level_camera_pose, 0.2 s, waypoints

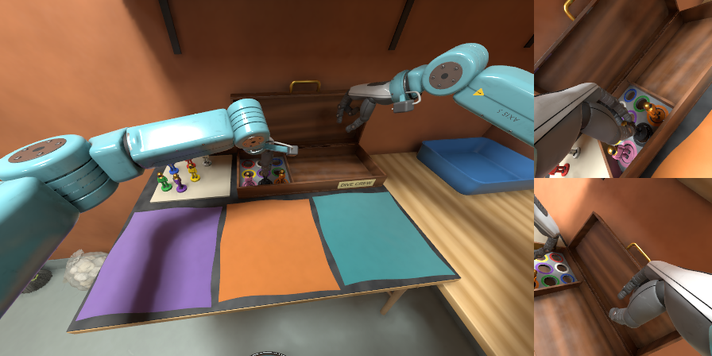R 218 227 470, -16 95 25, -52 -30 80, 11, tips 15 28 124, 16 65 125, 7 44 74. L -2 343 408, 2 100 1, -13 2 -99, 7, tips 15 -36 124, 22 -58 125, 4 -60 125. Base. Head -3 43. Camera 426, 0 68 73, 100 0 0
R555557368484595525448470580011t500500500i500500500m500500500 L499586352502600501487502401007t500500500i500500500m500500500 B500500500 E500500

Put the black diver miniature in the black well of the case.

R554557368484595526448470580012m500500499 L499588352502600501487502401000t501494498i500504499m500502500 E500499
